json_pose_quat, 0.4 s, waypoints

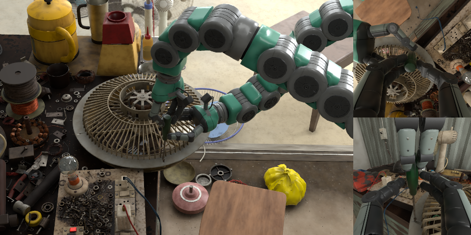R 787 242 186, 64 76 3, 76 -64 3, 28, tips 0 -23 146, 12 22 147, -12 23 147. L 792 250 229, 4 0 -100, 47 88 2, 12, tips 0 14 145, 12 -16 147, -12 -14 146. Camera 435 1195 1163, 24 -70 -67, -94 -35 3
{"right": {"position": [0.787, 0.242, 0.186], "rotation": [0.293, -0.626, -0.304, -0.656], "gripper": 0.028, "thumb": [0.000, -0.023, 0.146], "index": [0.012, 0.022, 0.147], "middle": [-0.012, 0.023, 0.147]}, "left": {"position": [0.792, 0.250, 0.229], "rotation": [0.020, 0.241, 0.970, 0.003], "gripper": 0.012, "thumb": [0.000, 0.014, 0.145], "index": [0.012, -0.016, 0.147], "middle": [-0.012, -0.014, 0.146]}}

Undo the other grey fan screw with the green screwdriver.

{"right": {"gripper": 0.031, "thumb": [0.000, -0.025, 0.146], "index": [0.012, 0.024, 0.147], "middle": [-0.012, 0.024, 0.147]}, "left": {"position": [0.793, 0.250, 0.228], "rotation": [0.022, 0.190, 0.982, 0.000], "gripper": 0.000, "thumb": [0.000, -0.004, 0.136], "index": [0.012, 0.001, 0.140], "middle": [-0.012, 0.000, 0.140]}}
